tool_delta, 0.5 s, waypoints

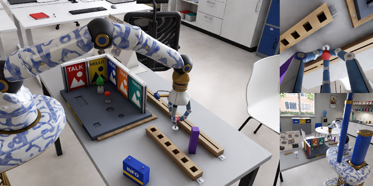R 167 660 842, 1 100 0, 45 0 89, 22, tips 0 -20 146, 15 9 146, -17 9 146. Base. Camera 735, 1 54 84, 100 -2 0

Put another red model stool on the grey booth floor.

R549492446501500500485t500507497i491495496m508495496 B500500500
